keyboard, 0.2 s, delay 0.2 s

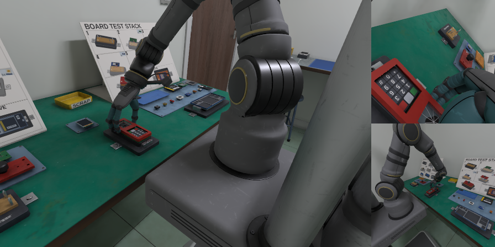R -143 304 510, 0 100 0, -59 0 -81, 43, tips 13 12 105, 16 67 105, 3 68 105. Base. Camera 341, 4 49 87, 100 -9 0

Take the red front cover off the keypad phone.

> r2 x15
